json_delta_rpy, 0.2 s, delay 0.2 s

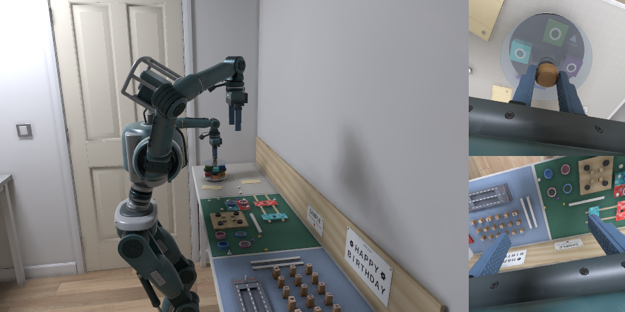R 331 -251 1313, 0 0 -100, 0 100 0, 110. L 366 591 952, 0 0 -100, -6 100 0, 30. Base. Camera 97 -1482 1551, 18 94 -27, 98 -19 0

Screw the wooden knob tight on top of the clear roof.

{"left": {"position": {"x": -0.1, "y": 0.1, "z": 0.0}, "rotation": {"roll": -0.3, "pitch": -0.2, "yaw": -25.4}, "grip": 0.01}}
